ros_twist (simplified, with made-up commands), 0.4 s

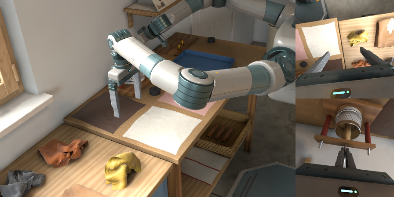R 836 83 198, 77 1 -64, -2 100 0, 9. L 529 533 227, 0 0 -100, 0 100 0, 128. Base. Camera -192 1446 990, 48 -69 -54, -85 -53 -7

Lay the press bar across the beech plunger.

right_twist: {linear: {x: 0.000, y: 0.000, z: 0.003}, angular: {x: -0.01, y: -0.01, z: 0.00}}
right_gripper: {position: 0.032}
left_twist: {linear: {x: 0.000, y: 0.000, z: 0.000}, angular: {x: 0.00, y: 0.00, z: 0.00}}
left_gripper: {position: 0.128}
cmd_vel: {linear: {x: 0.000, y: 0.000}, angular: {z: 0.000}}
